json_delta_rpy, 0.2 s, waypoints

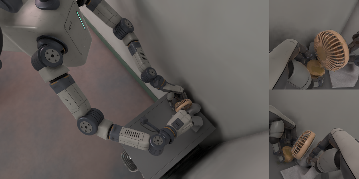R 575 -251 74, 33 38 -86, 56 66 50, 0, tips 19 38 125, 17 51 125, 6 45 63, -10 43 56, -22 42 51. L 567 -192 16, 34 -69 -64, -92 -39 -7, 24, tips 15 -18 124, 14 -71 125, 6 -45 62, -10 -43 56, -22 -42 51. Camera 440 -467 855, -12 38 -92, 99 13 -7

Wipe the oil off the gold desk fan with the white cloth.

{"right": {"position": {"x": 23.6, "y": 15.8, "z": -12.8}, "rotation": {"roll": -0.2, "pitch": 0.3, "yaw": -0.1}, "thumb": {"thumb_x": 1.8, "thumb_y": 38.5, "thumb_z": -21.3}, "index": {"index_x": 8.9, "index_y": -36.7, "index_z": -23.3}, "middle": {"middle_x": 0.0, "middle_y": 0.0, "middle_z": -0.1}, "ring": {"ring_x": -0.1, "ring_y": 0.3, "ring_z": -0.1}, "little": {"little_x": 0.4, "little_y": 0.0, "little_z": -0.1}}, "left": {"position": {"x": 0.0, "y": -0.1, "z": 0.1}, "rotation": {"roll": -0.4, "pitch": 0.1, "yaw": 0.3}, "grip": 0.10, "thumb": {"thumb_x": 1.4, "thumb_y": -23.9, "thumb_z": -5.9}, "index": {"index_x": 3.7, "index_y": 23.9, "index_z": -7.0}, "middle": {"middle_x": 0.0, "middle_y": 0.0, "middle_z": -0.1}, "ring": {"ring_x": -0.3, "ring_y": 0.6, "ring_z": -0.2}, "little": {"little_x": 0.4, "little_y": 0.0, "little_z": -0.1}}}
